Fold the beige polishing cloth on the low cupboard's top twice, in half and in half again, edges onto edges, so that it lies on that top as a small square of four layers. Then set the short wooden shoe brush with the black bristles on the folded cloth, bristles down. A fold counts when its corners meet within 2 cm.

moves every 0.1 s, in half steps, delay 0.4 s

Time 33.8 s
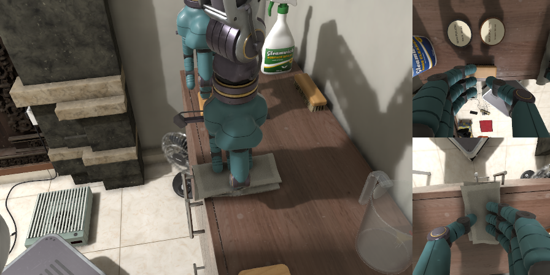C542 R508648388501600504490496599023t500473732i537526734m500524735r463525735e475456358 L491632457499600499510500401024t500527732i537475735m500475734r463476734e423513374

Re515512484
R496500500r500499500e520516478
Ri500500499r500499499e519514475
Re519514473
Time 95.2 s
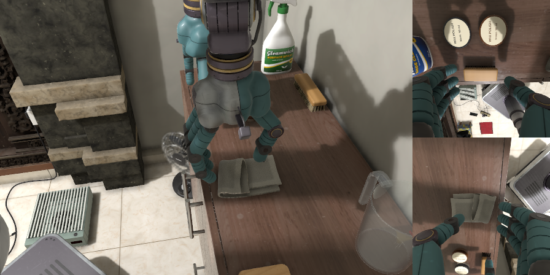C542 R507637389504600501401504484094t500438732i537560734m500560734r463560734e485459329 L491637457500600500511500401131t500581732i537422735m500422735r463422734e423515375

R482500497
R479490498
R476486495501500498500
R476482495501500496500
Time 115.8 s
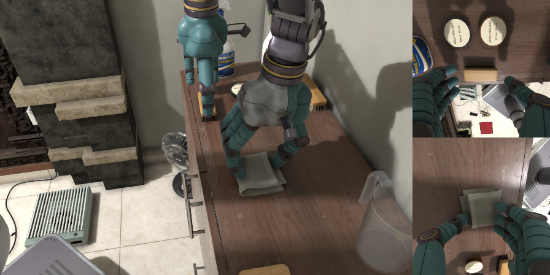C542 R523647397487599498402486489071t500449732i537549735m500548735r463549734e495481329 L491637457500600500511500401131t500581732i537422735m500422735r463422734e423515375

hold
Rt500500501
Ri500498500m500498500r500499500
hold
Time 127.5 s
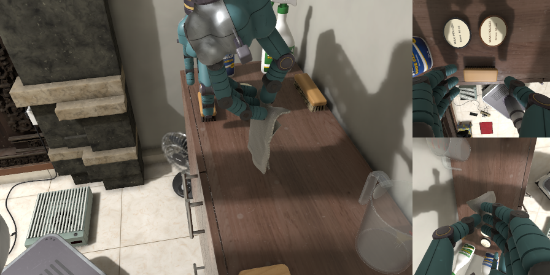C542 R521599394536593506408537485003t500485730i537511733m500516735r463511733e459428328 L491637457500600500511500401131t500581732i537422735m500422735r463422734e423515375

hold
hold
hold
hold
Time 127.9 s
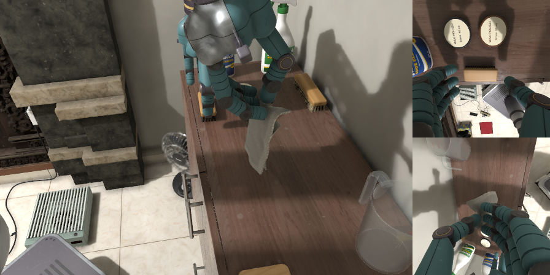C542 R521599394536593506408537485003t500485730i537511733m500516735r463511733e459428328 L491637457500600500511500401131t500581732i537422735m500422735r463422734e423515375

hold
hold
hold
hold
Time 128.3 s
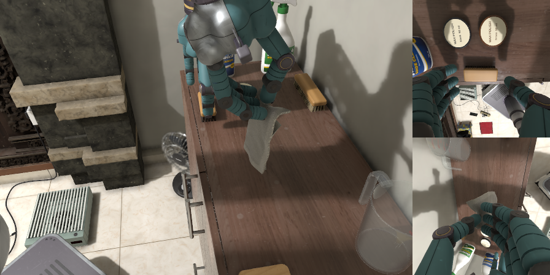C542 R521599394536593506408537485003t500485730i537511733m500516735r463511733e459428328 L491637457500600500511500401131t500581732i537422735m500422735r463422734e423515375

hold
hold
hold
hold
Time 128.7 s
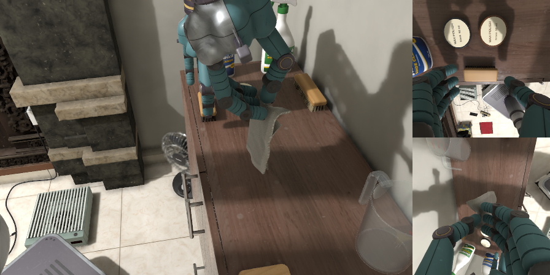C542 R521599394536593506408537485003t500485730i537511733m500516735r463511733e459428328 L491637457500600500511500401131t500581732i537422735m500422735r463422734e423515375

R496494505502510501500 L493482497500492500500t500497500m500501500r500501500
R494494509506520502500 L489466496500482500500t500491500i500506500m500506500r500507500
R494494510507528503500 L485452494501476498500t500487500i500511500m500512500r500512500
R494494510509530504500 L481450494500472500500t500491500i500511500m500512500r500512500
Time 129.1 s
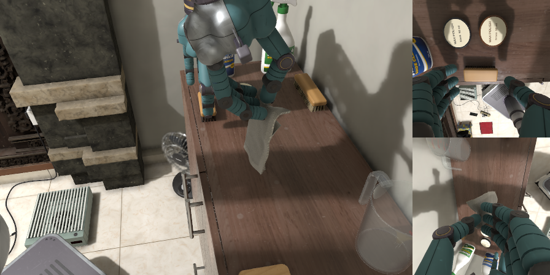C542 R521599394536593506408537485003t500485730i537511733m500516735r463511733e459428328 L491637457500600500511500401131t500581732i537422735m500422735r463422734e423515375

R493494512509530504500e513512510 L479456494500472500500t500495500i500511500m500512500r500512500e500488485
R492496514509532504500 L478470495499472502500t500497500i500512500m500512500r500512500
R493496512509532504500 L481482494499472502500t500492500i500512500m500512500r500512500
R495494513509530504500 L484486496499472502500t500489500i500512500m500512500r500512500
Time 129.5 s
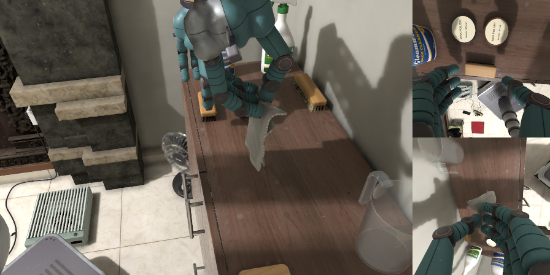C542 R520598396535593504406535502002t500485730i537511733m500516735r463511733e459428329 L489630456501600500524500403113t500571732i537429735m500430735r463430734e423511372

R493494512509530504500 L483486495501472503500t500489500i500512500m500512500r500512500
R493494512509532504500 L483486495502472501500t500488500i500513500m500512500r500512500
R493494512509532504500 L483486495500472500500t500488500i500513500m500512500r500512500e500506494
R493494512509530506500 L480488496499470502500t500487500i500513500m500512500r500512500e500508496
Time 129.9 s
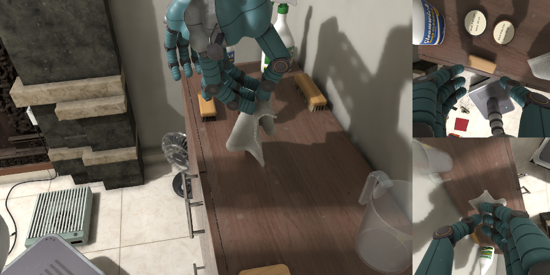C542 R519598398533594502409532527002t500486730i537511733m500516735r463511733e460429331 L485625455501600500545499411093t500565732i537443735m500444735r463445735e422507368

R493496512509530506500 L480490496499472502500t500487500i500513500m500512500r500512500e500506496
R494494510509532504500 L480488496500472500500t500487500i500511500m500511500r500511500e500504494
R494494510509532504500 L481486494500472500500t500487500i500506500m500506500r500505500
R493494512509530504500 L479488494500472500500t500498499i500502499m500501499
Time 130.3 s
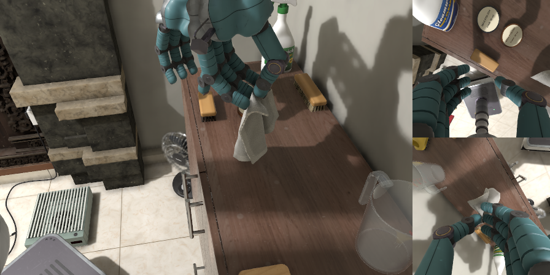C542 R518598401531595501416527547002t500486730i537511733m500516735r463511733e460430333 L483623454501600500562500421068t500553732i537457735m500457735r463458735e422506364

R493494512509530504500 L481490494500472500500t500496498i500504499m500504499r500503499
R493494512509532504500 L480490496499472502500t500495500i500502500m500502500r500502500
R496494511509532504500 L480488496499472502500t500497500i500501500m500501500r500501500
R496494511509530506500 L478488495499472502500t500495499i500502500m500501500r500502500e500510494
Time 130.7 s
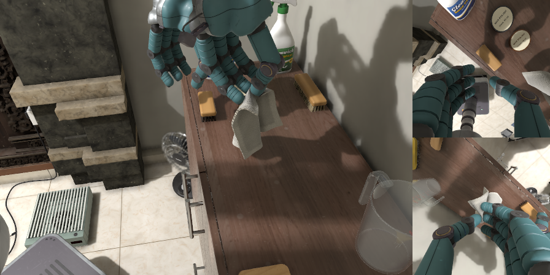C542 R517598404528596500432520570002t500486730i537511733m500516735r463511733e461431335 L478621453501600500579500439038t500536732i537470735m500470735r463470735e421505361

R494494510510530506500 L479488494500472500500t500499500i500499500m500500501r500500501
R494494510511532504500 L479490494500470500500t500499500i500501500m500501500r500501500
R494494510509532504500 L480488496500472500500t500496499i500502499m500502499r500502499
R491494511509530504500 L480488496499474502500t500501501i500499500m500500499r500500499
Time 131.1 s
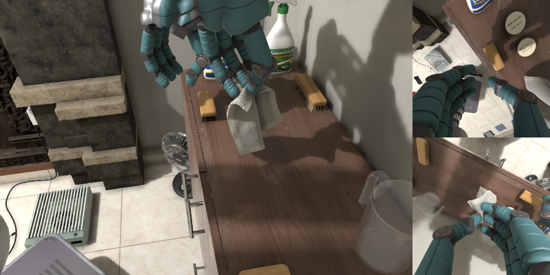C542 R516597407525597500450512586002t500486730i537511733m500516735r463511733e461431336 L475619453500600500591500458033t500533732i537473735m500472734r463472734e421503359

R492496510507526503500 L484490498499478502500t500498500i500501500m500501500r500501500
R495496507506520502500 L486492497501482503500t500500501i500498501m500498501r500498501e501514496
R496496505504510501500 Le502512501
L496498499500498500500i500499500r500499500
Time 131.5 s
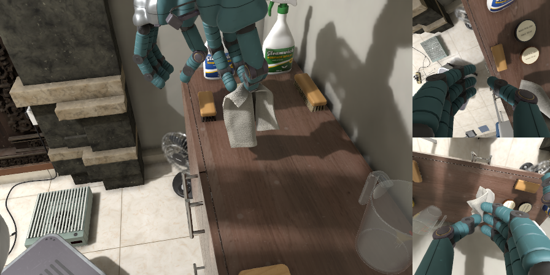C542 R516597409522598502469505595002t500486730i537511733m500516735r463511733e461431337 L471618452501600500597499476030t500531731i537473734m500473734r463473734e420503355

hold
hold
hold
hold
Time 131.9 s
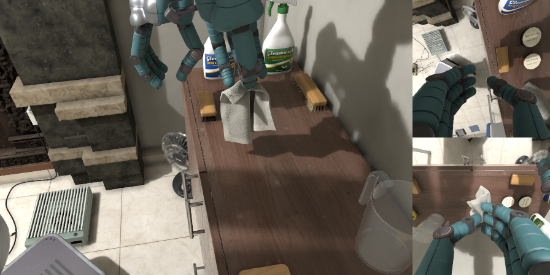C542 R515597411520598503484501599002t500486730i537511733m500516735r463511733e460431338 L469617451500600500599500490030t500531732i537472735m500472735r463472735e420503353

hold
hold
R496496499500502500500
hold
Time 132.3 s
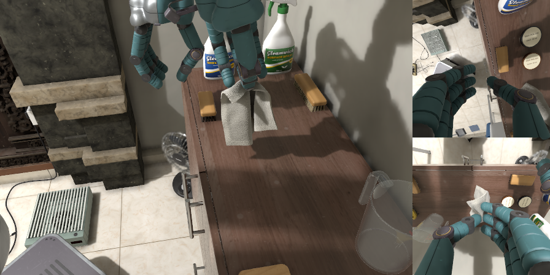C542 R515597411520598503484500599002t500486730i537511733m500516735r463511733e460431338 L469617451500600500599500489030t500531732i537472735m500472735r463472734e420502354

hold
hold
hold
hold
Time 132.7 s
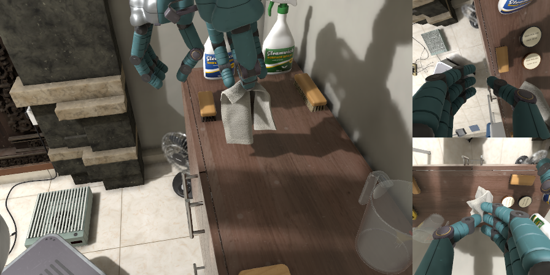C542 R515597411520598503484500599002t500486730i537511733m500516735r463511733e460431338 L469617451500600500599500489030t500531732i537472735m500472735r463472734e420503354

hold
hold
hold
hold
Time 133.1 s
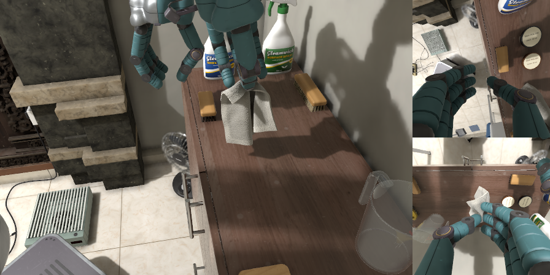C542 R515597411520598503484501599002t500486730i537511733m500516735r463511733e460431338 L469617451500600500599500489030t500531732i537472735m500472735r463472734e420503354

hold
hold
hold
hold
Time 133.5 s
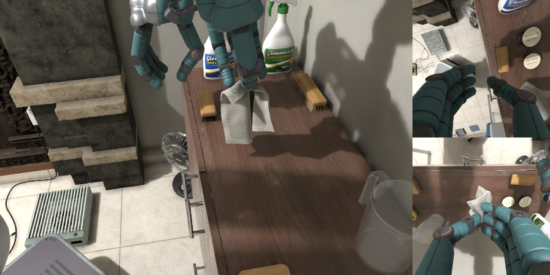C542 R515597411520598503484501599002t500486730i537511733m500516735r463511733e460431338 L469617451500600500599500489030t500531732i537472735m500472735r463472734e420503354

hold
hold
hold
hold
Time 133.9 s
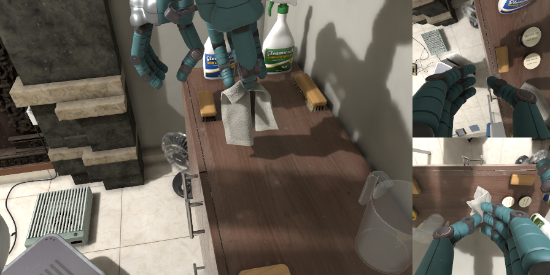C542 R515597411520598503484501599002t500486730i537511733m500516735r463511733e460431338 L469617451500600500599500489030t500531732i537472735m500472735r463472734e420503354

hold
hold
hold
R499512513499500502500
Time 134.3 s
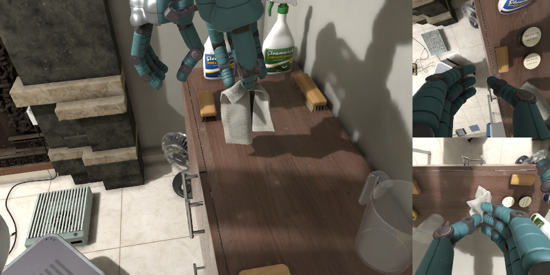C542 R515597411520598503484501599002t500486730i537511733m500516735r463511733e460431338 L469617451500600500599500489030t500531732i537472735m500472735r463472734e420503354

R501528524500500504500
R495544522500500506500
R489548511500500506500 L497496501
R478546495500500504500
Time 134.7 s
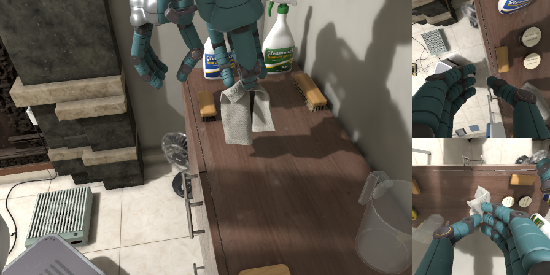C542 R515597411520598503484501599002t500486730i537511733m500516735r463511733e460431338 L469617451500600500599500489030t500531732i537472735m500472735r463472734e420503354

R475542481500500504500
R478540469502500505500
R487540462500500504500
R498536458500500504500
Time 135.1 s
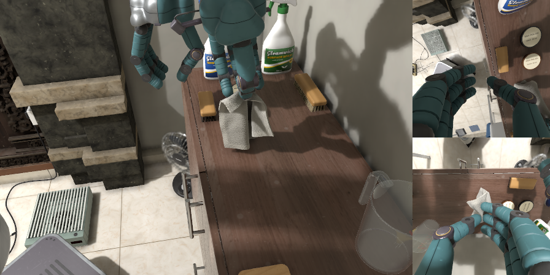C542 R514606414515599501485501599002t500486730i537511733m500516735r463511733e466438344 L469617451500600500599500489030t500531732i537472735m500472735r463472734e420502354

R503534456500500506500 L498498499
R506532453500500506500
R506532453500500504500
R506532453500500504500
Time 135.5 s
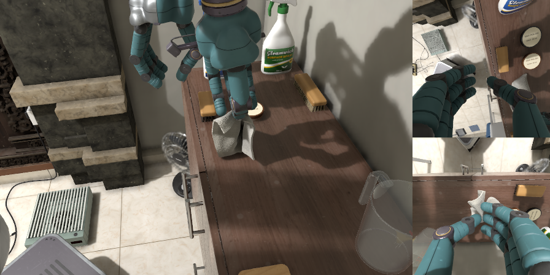C542 R510617408511599501485500599002t500486730i537511733m500516735r463511733e469442344 L469616451500600500599500489030t500531732i537472735m500472735r463472734e420502354

R507530451499500504500e529528477
R509528452499500504500
R511526453
R511526451499500502500
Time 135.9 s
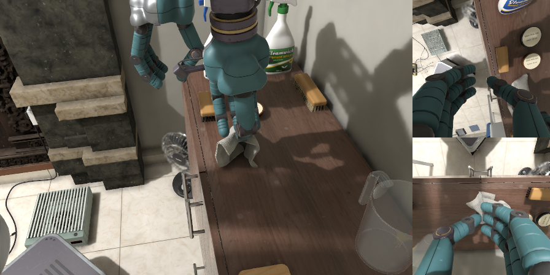C542 R512625398507600501485500599002t500486730i537511733m500516735r463511733e474446340 L469617451500600500599500489030t500531732i537472735m500472735r463472734e420502354

R510522448499500502500
R510522448499500502500
R510522448499500502500
R510522448499502504500
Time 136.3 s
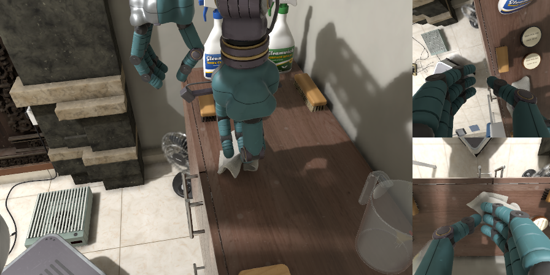C542 R514632388504600501484500599002t500486730i537511733m500516735r463511733e478450335 L469617451500600500599500489030t500531732i537472735m500472735r463472734e420502354

R509520450
R510518454499500502500
R507516462
R503508477500500500500
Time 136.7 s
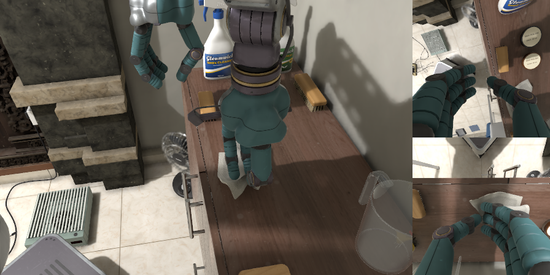C542 R517638376502600500484500599002t500486730i537511733m500516735r463511733e482454330 L469617451500600500599500489030t500531732i537472735m500472735r463472734e420502354

R499500493500500500500
hold
R497494501
hold
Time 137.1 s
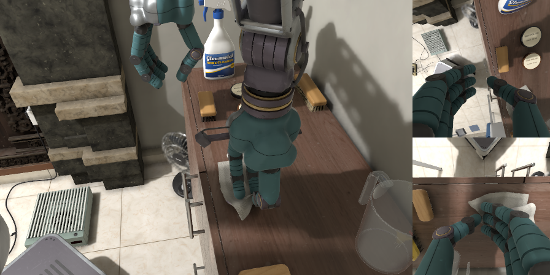C542 R519643367500600500485500599002t500486730i537511733m500516735r463511733e485457324 L469617451500600500599500489030t500531732i537472735m500472735r463472734e420502354

Rt500504499
R498496499t500499500i500504501m500498499r500504501
Rt500490501i500512501m500506499r500512501
Rt500484502i500516502m500511500r500516502
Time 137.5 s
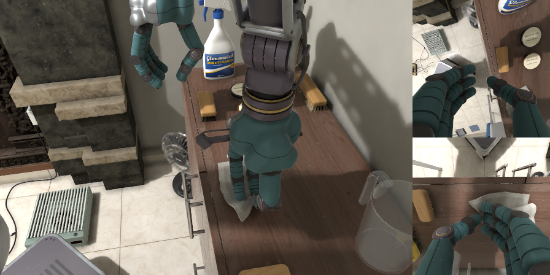C542 R519643367500600500485500599002t500486730i537511733m500516735r463511733e485458323 L469617451500600500599500489030t500531732i537472735m500472735r463472734e420502354

Rt500485502i500513501m500511500r500513501
Rt500491501
hold
hold
hold
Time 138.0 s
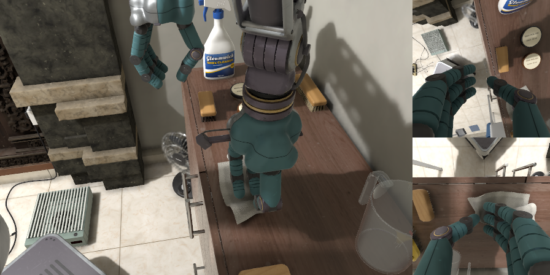C542 R519643367500600500485500599009t500481730i537518733m500519734r463518734e485458323 L469617451500600500599500489030t500531732i537472735m500472735r463472734e420502354

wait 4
R497488497
R499480493
R499474491
R497476490
R499478493
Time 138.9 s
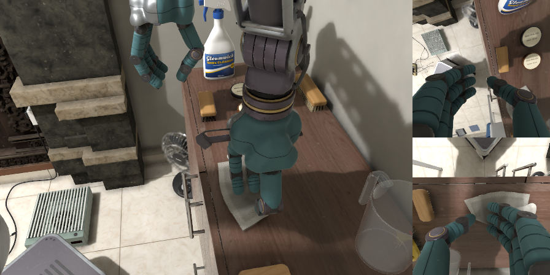C542 R519643367500600500485500599030t500469732i537528734m500528734r463528735e485458323 L469617451500600500599500489030t500531732i537472735m500472735r463472734e420502354

R499482493500498500500
R494486493500490500500
R490490492498482499500
R489490491498472499500
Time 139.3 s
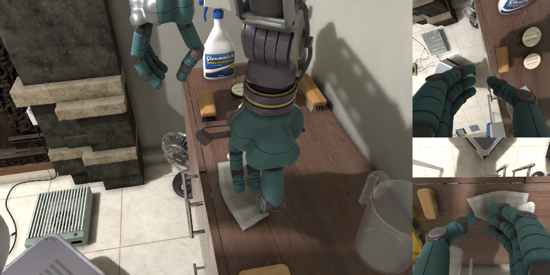C542 R520639365500600500485500599030t500469732i537528734m500528734r463528735e483455321 L469617451500600500599500489030t500531732i537472735m500472735r463472734e420502354

R485488490500466500500
R484488487500464500500
R486490488500466500500
R490494494500478500500 Le500488511
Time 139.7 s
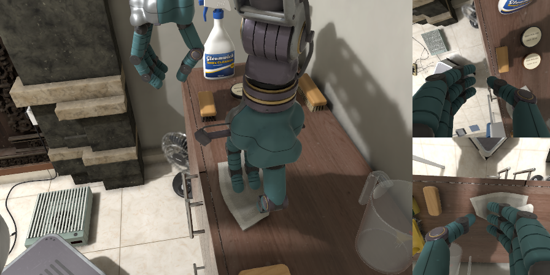C542 R519636364500600500477500597030t500469732i537528734m500528734r463528735e482453319 L469617451500600500599500489030t500531732i537472735m500472735r463472734e420502354

R494496498 Le498472516
Le496462520
Le495462522
Le495462524
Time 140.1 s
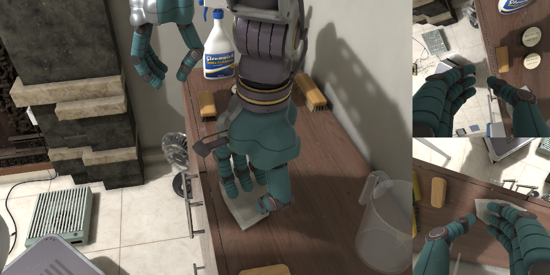C542 R516635361501600500453501588030t500469732i537528734m500528734r463528735e481451315 L469617451500600500599500489030t500531732i537472735m500472735r463472734e420502354

Le494464526
R494494498500494500500 L501496492500498500500e494466521
R490492494500480500500 L510500476500496500500e495478507
R487492490500468500500 L518506460500494500500
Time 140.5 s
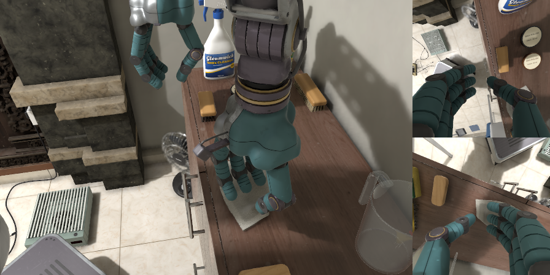C542 R516635361500600500450500586030t500469732i537528734m500528734r463528735e481451315 L469617452500600500599500489030t500531732i537472735m500472735r463472734e419494357

R485492490500464500500 L521510448502492501500
R485494490501464498500 L523512443502492501500
R486494492501464498500 L525510443501492498500
R485496494500462500500 L524510445499490497500
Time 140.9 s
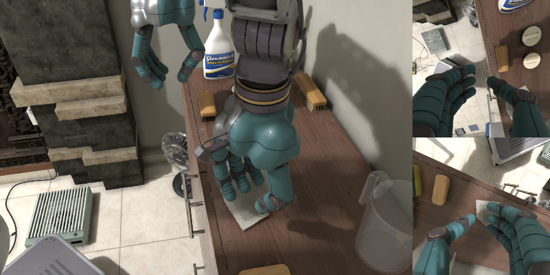C542 R515634361500600500444500583030t500469732i537528734m500528734r463528735e481451314 L470617449500600500600500491030t500531732i537472735m500472735r463472734e417486361

R487496495500462500500e508514480 L524510445498490499500e499524471
R485500494500464500500e508514480 L524512445500492500500e500520474
R485500494500464500500 L525512443500492500500e496500488
R487500495500464500500 L525510443499492497500e497490497
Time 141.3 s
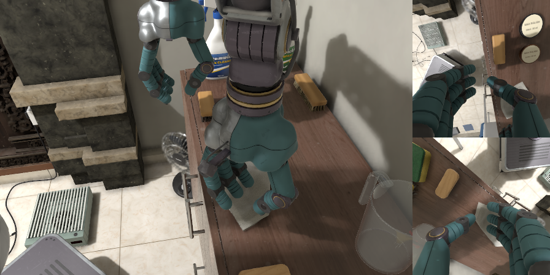C542 R513634359501600500423501564030t500469732i537528734m500528734r463528735e480450311 L476620438500600501600500497030t500531732i537472735m500472735r463472734e417488353

R488500497500464500500 L526510446499492497500e498492499
R488500497500464500500 L526512446500492500500e499494502
R487502495500464500500 L526518446500494500500e500496506
R486502497500464500500 L528518447499496497500e502506501
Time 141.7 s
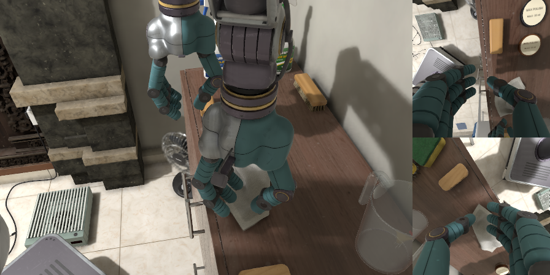C542 R510634357501600500408500539030t500469732i537528734m500528734r463528735e480451307 L481624426499600501600501505030t500531732i537472735m500472735r463472734e416490347

R486502497500464500500 L525518448499496497500e503512497
R488500497500468500500 L525518448499496497500e504512500
R491500496500476500500 L525520448499496497500e505512504
R493498497500484500500 L524520451499496497500e505514504
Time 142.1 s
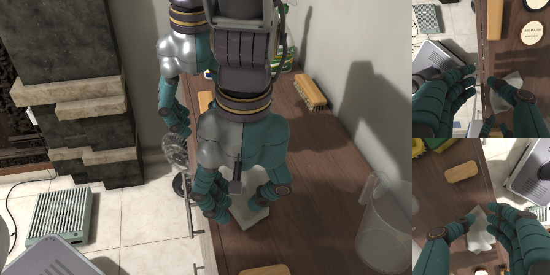C542 R508635357500600500401500512030t500469732i537528734m500528734r463528735e481452304 L488627414499600501599501510030t500531732i537472735m500472735r463472734e415488346

R494496498500492500500 L521514459499496497500e505514504
L515508469e505510509
L504502484
R497496501 L498498495498500499500
